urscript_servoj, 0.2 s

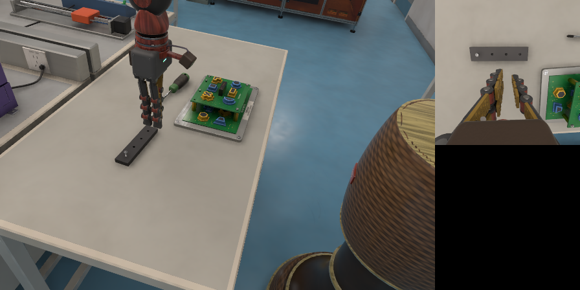R joints -15 36 27 71 -1 46 6, 686 168 96, 0 -1 -100, 16 -99 1, 17. Torso joints 261. Camera 335 660 531, 27 -71 -65, -90 -43 11
servoj([-0.2537, 0.6229, 0.4787, 1.2449, -0.0133, 0.7961, 0.1071])
rq_move(222)
set_torso([0.261])

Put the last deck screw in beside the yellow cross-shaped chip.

servoj([-0.3194, 0.7346, 0.4416, 1.1356, -0.0016, 0.8284, 0.2163])
